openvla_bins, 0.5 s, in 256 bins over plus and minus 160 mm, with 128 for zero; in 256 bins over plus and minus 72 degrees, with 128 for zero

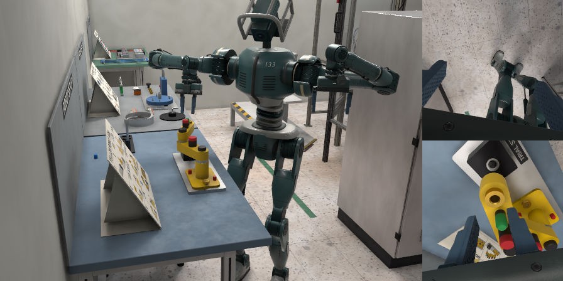R -103 -129 1840, -6 99 10, 98 8 -20, 36. L 443 -115 1561, -1 94 35, -98 -7 18, 110. Base. Camera 1608, 0 -94 -35

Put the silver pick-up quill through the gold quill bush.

61 119 147 134 180 144 85 128 128 128 128 128 128 255 128 128 128
